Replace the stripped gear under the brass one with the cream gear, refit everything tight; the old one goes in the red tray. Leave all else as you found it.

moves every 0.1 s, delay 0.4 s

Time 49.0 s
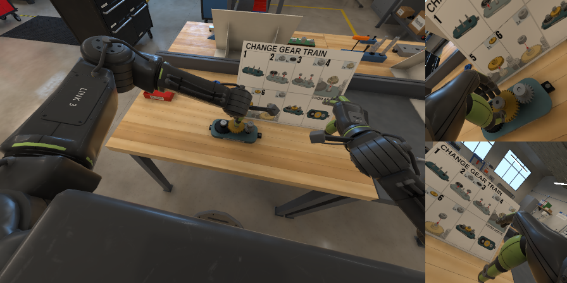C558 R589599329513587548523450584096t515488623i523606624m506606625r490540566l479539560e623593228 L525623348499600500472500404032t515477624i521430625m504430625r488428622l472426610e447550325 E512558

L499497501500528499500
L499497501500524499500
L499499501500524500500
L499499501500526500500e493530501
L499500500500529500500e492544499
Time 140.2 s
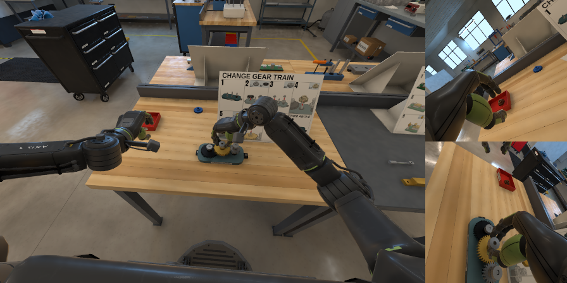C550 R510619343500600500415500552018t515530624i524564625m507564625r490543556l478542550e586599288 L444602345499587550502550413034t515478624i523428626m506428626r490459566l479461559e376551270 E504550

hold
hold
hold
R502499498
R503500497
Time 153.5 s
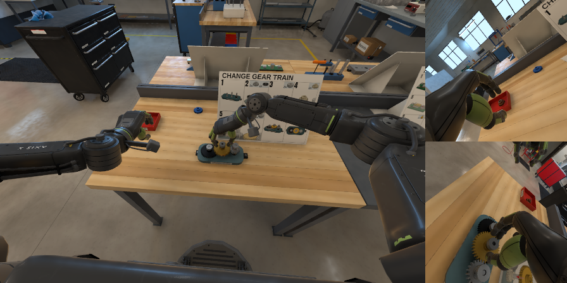C550 R511626348500600500400500500033t515522624i524571626m506571625r490540566l479539560e592563301 L444602345499587550502550413034t515478624i523428626m506428626r490459566l479461559e376551270 E504550

R501498499500486499500t500505500i500494500m500495500
Rt500499499i500494500m500499500
Rt500507498i499498499m500498499l500500499
Rt501513497i499497499m500495498r500500497l500500498
Rt501513497m500495498l501500497
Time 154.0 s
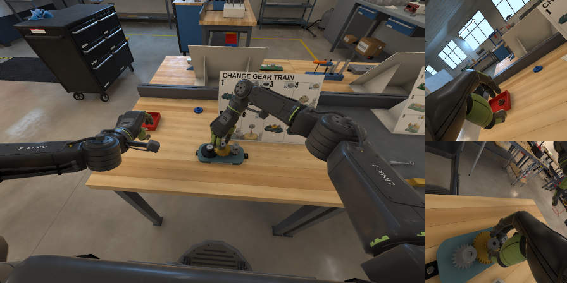C550 R511626348499600499424499435022t515528625i524566626m506564625r490540566l479539560e571568307 L444602345499587550502550413034t515478624i523428626m506428626r490459566l479461559e377551270 E504550

R501499499501510500500i499496499r500500497
R501499499501530500500m500495498r500500497l501501497e536502492
R501498498500546500500r500500497
R502498498500551501500r500500497l500500498
R501498498500548501500t501513497i499494498m500494498r500500497l500500498e540488486
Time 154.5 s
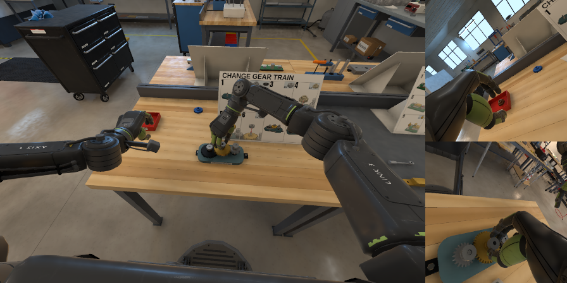C550 R511626348500600499426500433019t515529624i524564626m506563625r490540563l479539557e568568307 L444602345499587550502550413034t515478624i523428626m506428626r490459566l479461559e377551270 E504550

R500498498500542501500t502514496i499493498m500493497l500500498
R500499499500537501500r500501497l500501498e517478495
R500499498500534501500t503515496m499492497
R500498498500533500500l500501499e506489498
R500499498499533500500r500501499l500501499e503502498
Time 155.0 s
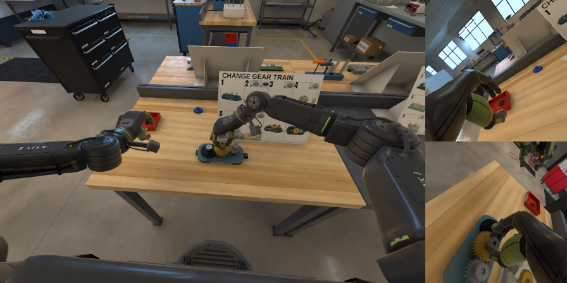C550 R511626348501600500400501500019t514530624i524564625m506563625r490540560l479539554e590566301 L444602345499587550502550413034t515478624i523428626m506428626r490459566l479461559e376551270 E504550

R500499498499534500500
R500499498500537500500
R500499498500541500500t503514496r499501499l500501499
R500499498500545500500
R500500499500549500500e469512513
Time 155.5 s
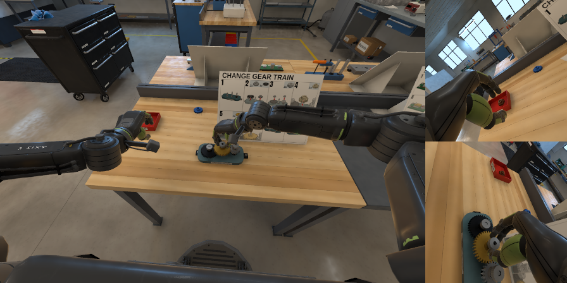C550 R511626348500600499424501565018t514530624i524564625m505563625r490542557l478541551e596559299 L444602345499587550502550413034t515478624i523428626m506428626r490459566l479461559e376552270 E504550

R499500499500553499500
R500500499499554499500
R500500499499554499500e452512512
R500500499499553499500
R500500499499554499500e451504507
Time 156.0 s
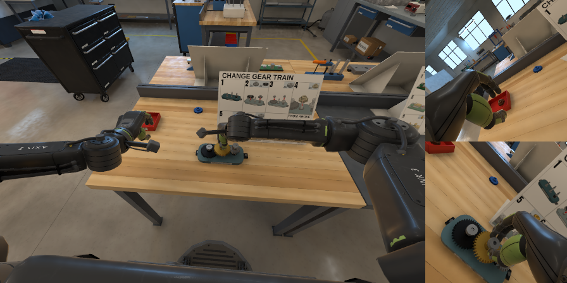C550 R511626348499600500495500600018t514530624i524564625m505563625r490542556l478542551e589564302 L444602345499587550502550413034t515478624i523428626m506428626r490459566l479461559e376551270 E504550

R500501499499554499500e450488507
R500500499499554499500e453486504
R501500499499553500500e458496500
R501500499499544500500t502507498i499497499m500496499e464497499
R501500499499527500500t501500500i500500501m500499500
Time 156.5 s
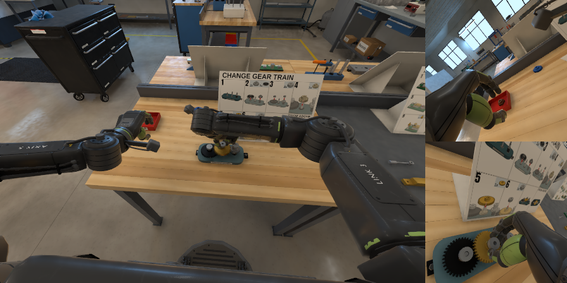C550 R511626348499600500580501560018t514530624i524564625m505563625r490542556l478542551e566569308 L444601345499587550502550413034t515478624i523428626m506428626r490459566l479461559e376551270 E504550

R501500499499501500500t500498500i500502500m500502500e497493500
R501500498499472500500t501496500i500504500m500504500
R501499498500453500500t501493500i500507499m500507500r500499502l500499501
R501498497500448500500i500505500m501506500r501497503l501497503
R501498497500448499500t501497500m501503500r500498506l500498504e537484500
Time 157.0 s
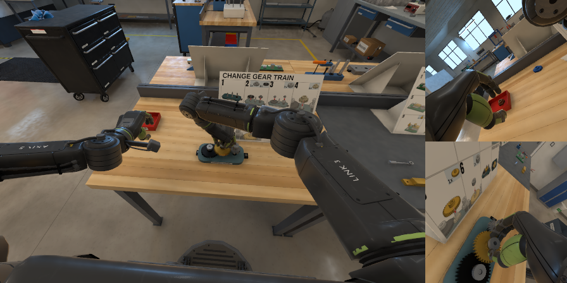C550 R511626348500600500600500493020t513529624i524565626m505564625r490542556l478542551e548565308 L444602345499587550502550413034t515478624i523428626m506428626r490459566l479461559e377551270 E504550

R501499498500447499500r500499504l501499506
R501499498500447500500r500500503e541484495
R501499498500448501500r500500502l501500504
R501498498500448501500r500500502l500500502e541486489
R501498499500448500500r500500502
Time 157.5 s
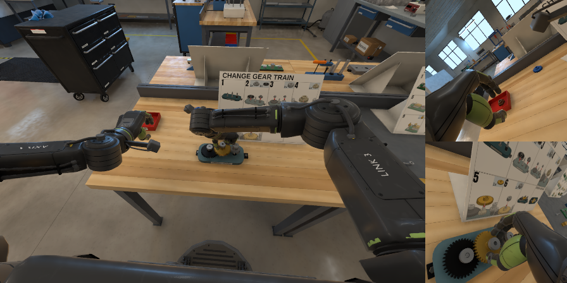C550 R511626348500600500570500572033t515523624i524571626m506571625r490540560l478540554e563558309 L444601345499587550502550413034t515478624i523428626m506428626r490459566l479461559e377551270 E504550

R501498499501449500500r500500502l500499501
R501499499500453501500r500500502e525489489
R501499499500457501500e513481493
R501498501500465501500
R501498501500473501500
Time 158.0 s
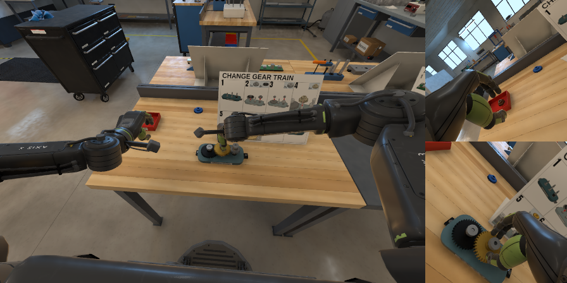C550 R511626348501600499480501598033t515523624i524571626m506571625r490540564l478540559e584551305 L444602345499587550502550413034t515478624i523428626m506428626r490459566l479461559e376551270 E504550

R501498501500476501500
R501498501501476501500
R501498501501474500500e508529498
R502499500500472500500e507545498
R503500499500471500500e502546498
